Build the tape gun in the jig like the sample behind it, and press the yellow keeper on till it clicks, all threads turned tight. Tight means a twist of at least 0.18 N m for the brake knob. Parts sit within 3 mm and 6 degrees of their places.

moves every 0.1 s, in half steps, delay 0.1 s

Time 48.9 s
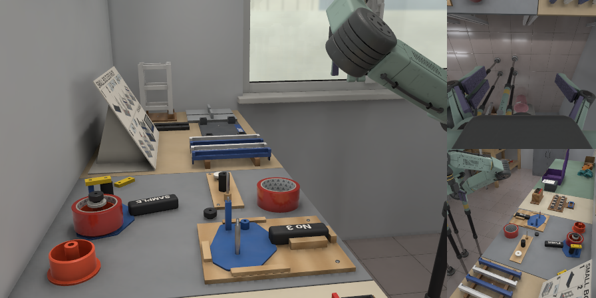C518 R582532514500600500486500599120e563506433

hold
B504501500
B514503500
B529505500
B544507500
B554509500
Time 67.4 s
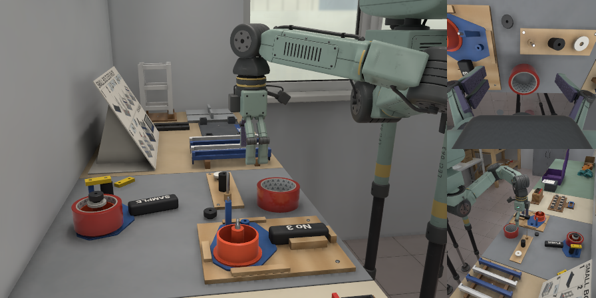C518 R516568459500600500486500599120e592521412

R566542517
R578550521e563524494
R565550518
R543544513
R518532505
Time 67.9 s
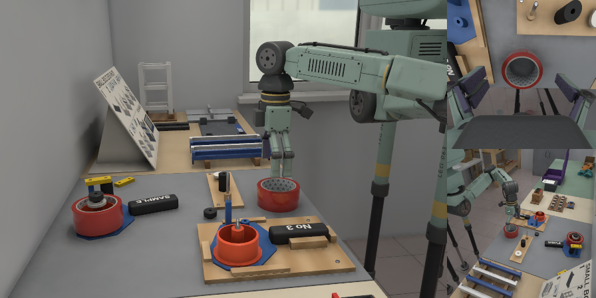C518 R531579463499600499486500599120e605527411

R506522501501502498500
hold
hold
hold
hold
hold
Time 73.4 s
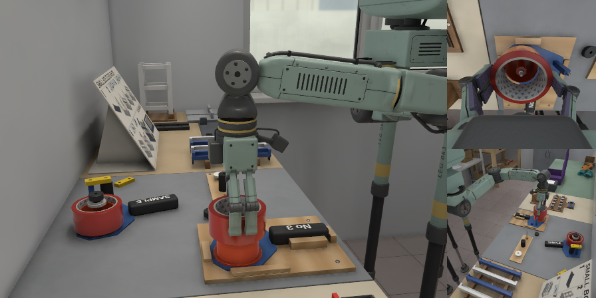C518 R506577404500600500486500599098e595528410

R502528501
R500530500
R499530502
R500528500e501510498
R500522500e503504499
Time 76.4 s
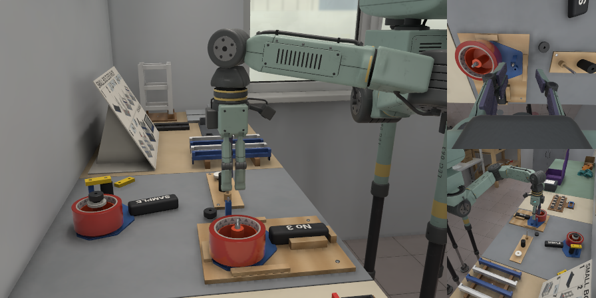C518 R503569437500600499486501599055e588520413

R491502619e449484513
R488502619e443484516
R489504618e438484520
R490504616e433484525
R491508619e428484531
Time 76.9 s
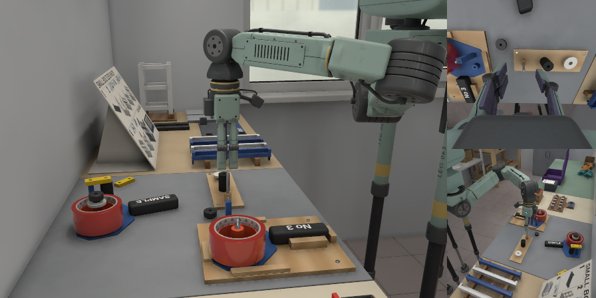C518 R501570468500600499486501599055e573515418

R489514613e426486534
R488528612e422492537
R492540601e423518530
R496552569e438548516
R498552533e464552503
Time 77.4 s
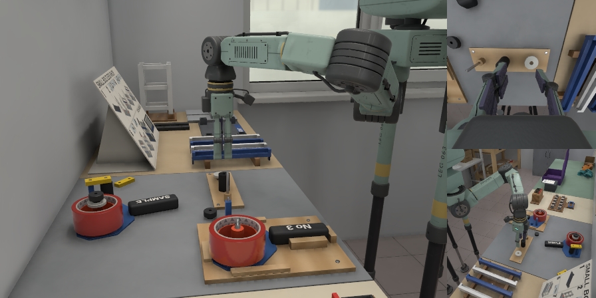C518 R499578496500600499487501599055e554517426

R499540511e485534498
R499526502
hold
hold
R500500500
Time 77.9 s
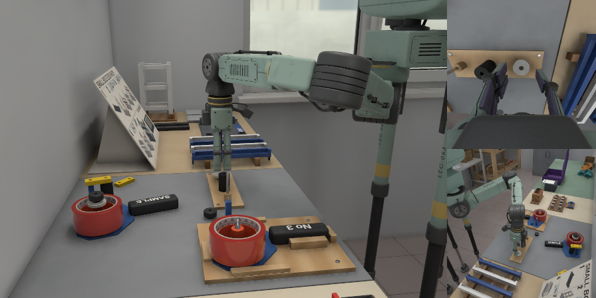C518 R498584498500600500486500599055e552522425

hold
hold
R500514500
R500528500
R500534500
R498528499
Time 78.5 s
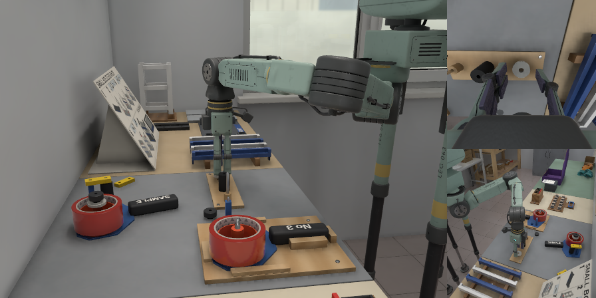C518 R498588498500600500486500599055e552525425

R500516500
hold
hold
R500500500500500500471
hold
hold
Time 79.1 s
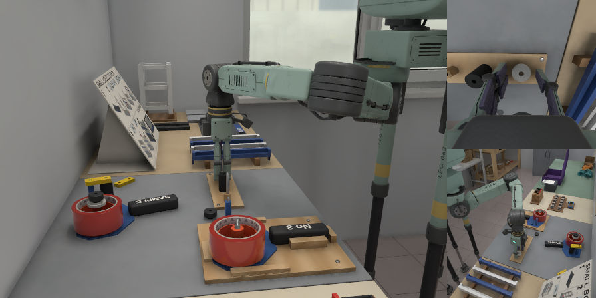C518 R498590498500600500486500599052e552526425

hold
hold
hold
hold
hold
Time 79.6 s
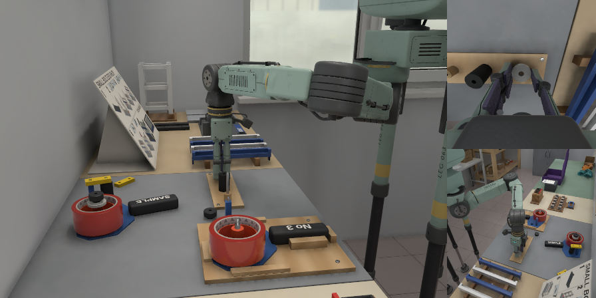C518 R498590498500600500486500599036e552526425

hold
hold
R500480500
R501458498e504476505
R500438491e512466502
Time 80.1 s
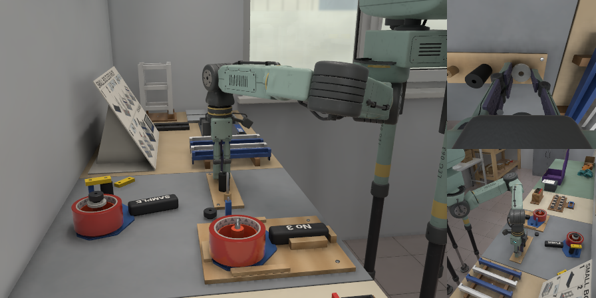C518 R498586498500600500486500599035e552524425

R501432478e523468497
R503438449e542480482
R507452422e560490471
R509464402e569500467
R510470396e570504468
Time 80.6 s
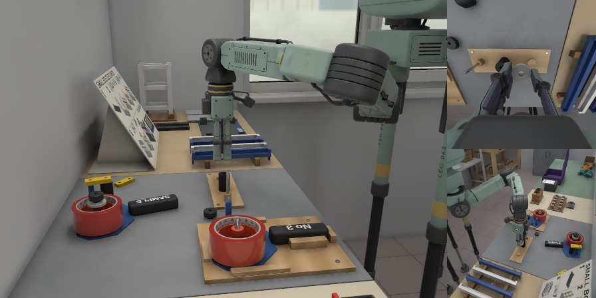C518 R499573486500600500486500599035e564519420

R510480393e567510471
R509490390e565512474
R510496393e560516479
R510498391e558516482
R510496393e551512487
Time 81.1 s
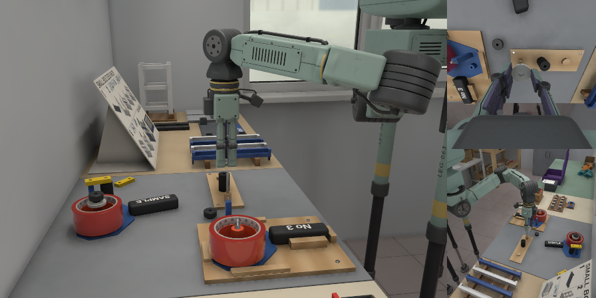C518 R502569455500600501486499599035e581523413

R509496390e547510490
R510498389e542510491
R510498391e536510493
R510498391e530504496
R510500393e529480502
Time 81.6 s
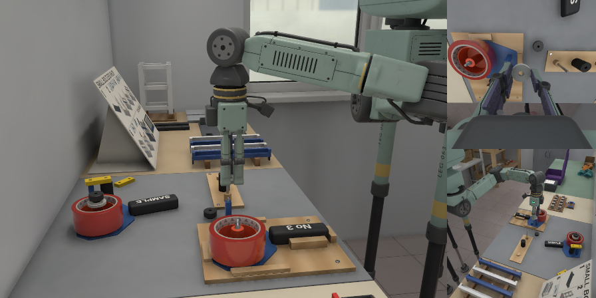C518 R504568427500600501487499599035e591526411

R510500393e523476504
R507498401e515490502
R505508425e505506498
R504518452
R502520480
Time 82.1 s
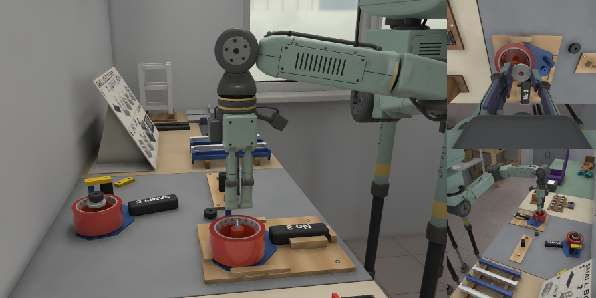C518 R506570405500600500486500599035e595524411

R501516494
hold
R499504502
R499500502
hold
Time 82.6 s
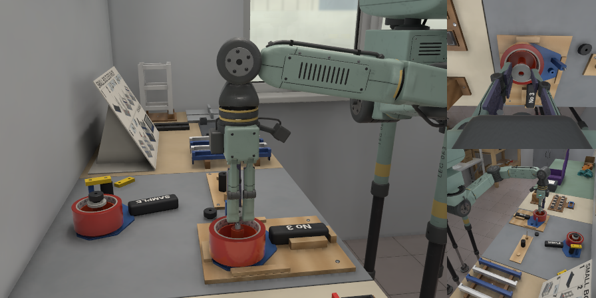C518 R506572404500600500486500599035e595526411

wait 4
R500502500
R500506500
R500510500
R500512500
R500512500
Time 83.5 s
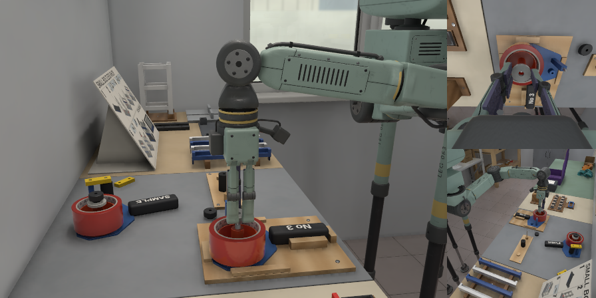C518 R506574404500600500486500599035e595527411

R500512500
R500512500
R500512500
R500512500
R500512500
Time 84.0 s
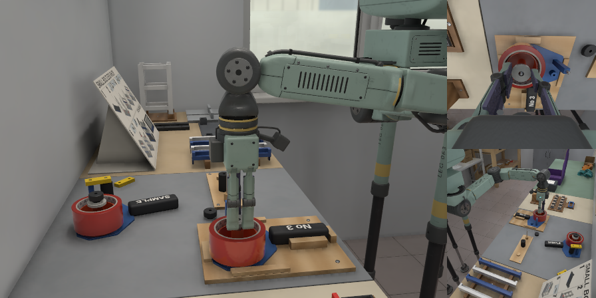C518 R506577404500600500486500599035e596528410

R500512500
R500508500
hold
hold
R500500500500500500510
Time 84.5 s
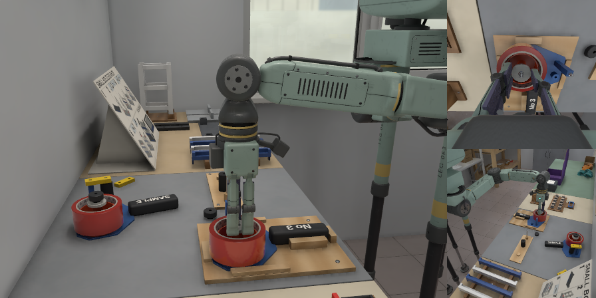C518 R506579404500600500486500599035e596529410

hold
hold
hold
hold
hold
R499478502500482500500e500480504
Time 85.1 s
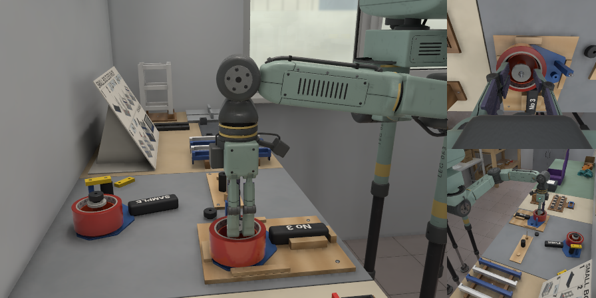C518 R506579404500600500486500599046e596529410

R498458508500462500500e496466507
R489448535500448500500e488460509
R480460564500444500500e481464510
R470476591500438500500e469468510
R467492601500436500500e464472512
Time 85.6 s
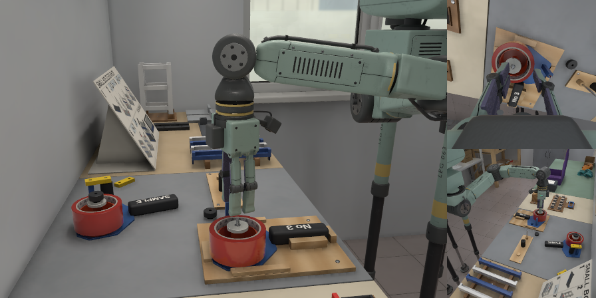C518 R503569413500600500451500587046e592520412

R464500608500436500500e458472513
R463502610500434500500e452472517
R466512602502438501500e450478516
R470526591502440501500e453486515
R480542560502444501500e468496507
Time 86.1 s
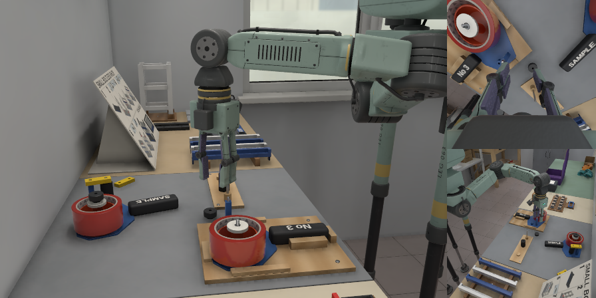C518 R495571440500600499412500547046e580514416

R492554527502452501500e486508501
R499558506502470501500e496518495
R500552500e497522494
R500538500
R501522498
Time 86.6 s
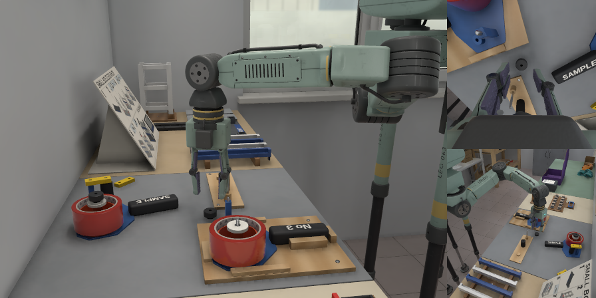C518 R493584446500600500402500521046e578517416

R501508498
hold
hold
R498500499
hold
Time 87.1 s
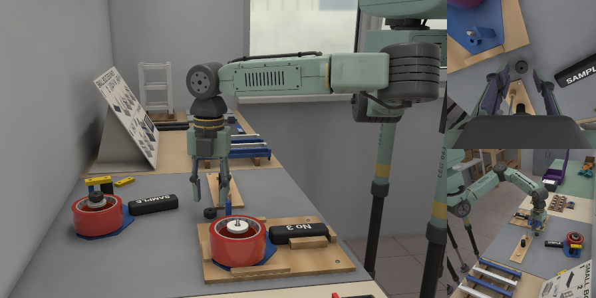C518 R493585446500600500402500521046e578518416

hold
hold
R500514500
R500528500
R500536500
R500536500
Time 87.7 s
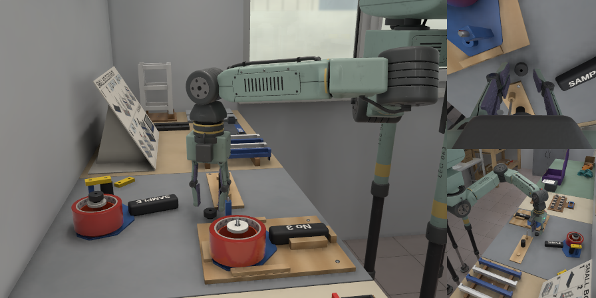C518 R493590446500600500402500521046e577521415

R500532500
R500526500
hold
R500504500
R500502500500500500472
hold
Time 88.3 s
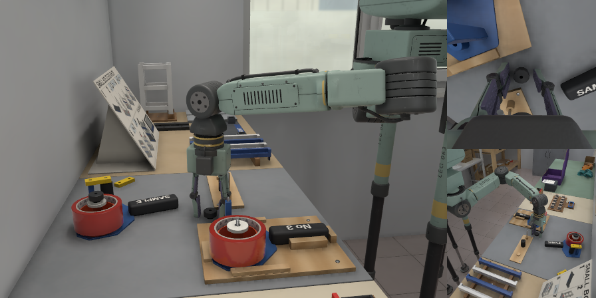C518 R493595446500600500402500521045e577523414

hold
hold
hold
hold
hold
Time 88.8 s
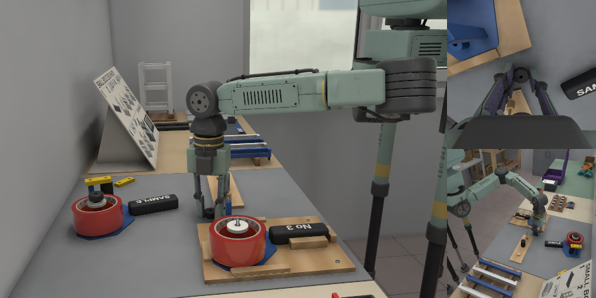C518 R493595446500600500402500521027e577523414

hold
hold
hold
R500482500e500484504
R500460500e503474506
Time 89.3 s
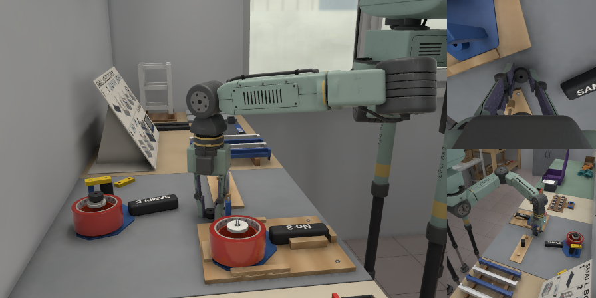C518 R493594446500600500402500521026e577523414

R500440500e504466509
R500432500500496500500
R498428499500478500500e502474508
R500428496501460498500e503490502
R508436473501446498500e515486502
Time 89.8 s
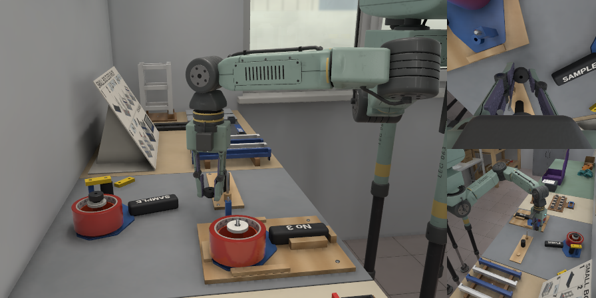C518 R493578446500600500401500511026e578516416

R519448446500438500500e531478501
R527464419500432500500e543496492
R532482406500430500500e546520484
R534496398500430500500e546516487
R533500397498432499500e544500495
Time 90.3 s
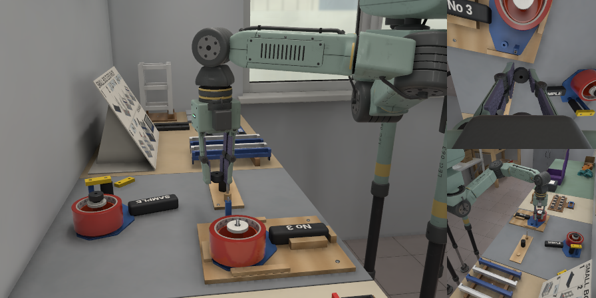C518 R498569429500600501410500456026e589516414

R533498397498432499500e537492500
R531502403498434499500e532496500
R524508429500442500500e523498499
R516516456500450500500e514500499
R507520479498468499500
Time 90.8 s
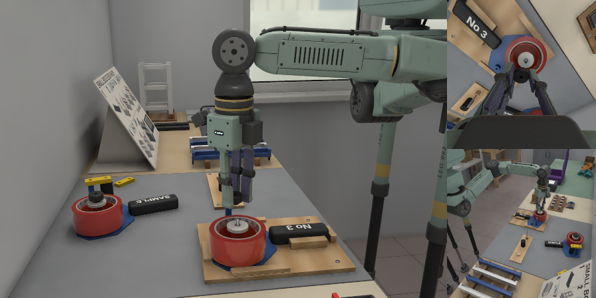C518 R506570405500600501452501412026e596516414

R501516494
R500510500
hold
hold
hold
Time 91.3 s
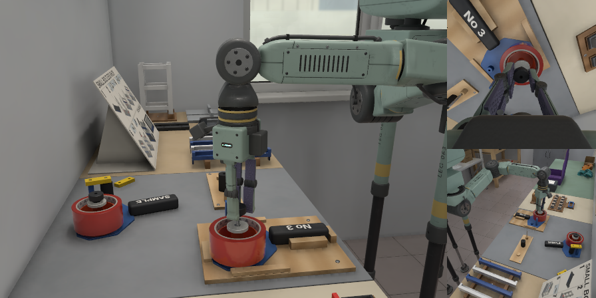C518 R506572404500600500457500410026e596516414

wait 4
R498502499
R498506499
R500510500
R500512500
R500512500
R500512500
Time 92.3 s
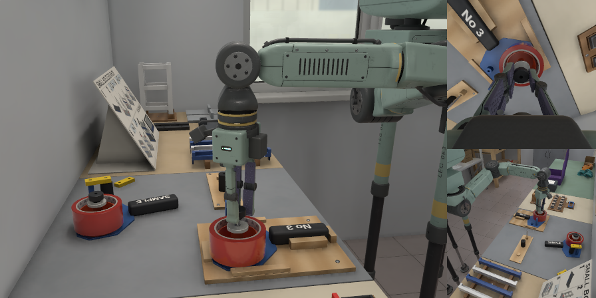C518 R506574404500600500457500410026e596517413

R500512500
R500510500
hold
hold
R500502500500516500500
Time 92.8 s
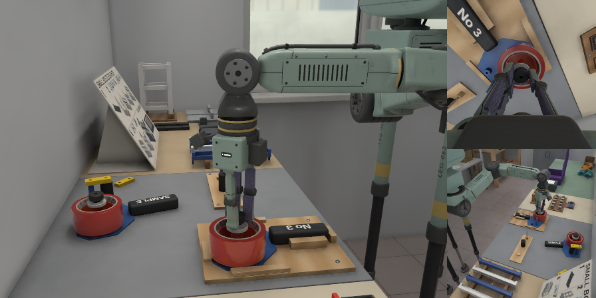C518 R506576404500600500457500410026e596518413

R500502500500536500500
R500502500500568500500e502512497
R500502500500598500500
R500502500500614500500e498520495
R500502500502616501500
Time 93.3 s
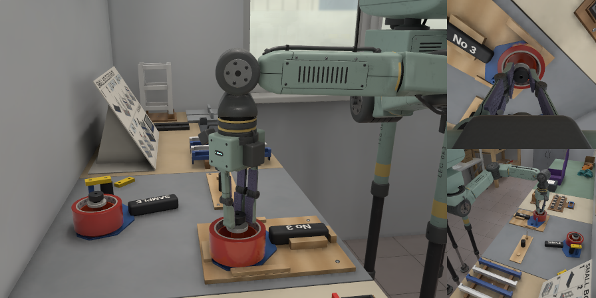C518 R506576404500600500416500445026e596522412

R501502498500618500500e498520495
R501502498500620500500
R501502498500618500500e497518496
R500502500500616500500
R500502500500616500500e499514497
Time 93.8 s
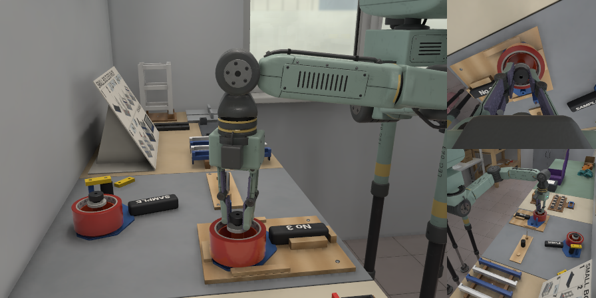C518 R506576404500600500415500553026e595527411

R500502500500618500500
R500502500500618500500e499514497
R500502500500620500500
R500502500500620500500e497512498
R498502499500616500500
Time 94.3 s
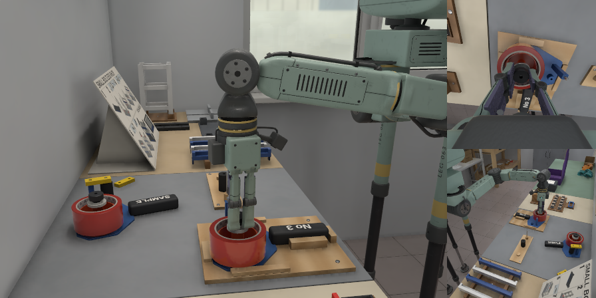C518 R506576404500600500504500600026e595531410

R498502499500616500500e497514498
R498502499500618500500
R498502499500618500500e498508499
R498502499500618500500e501480503
R498502499500618500500e505478503
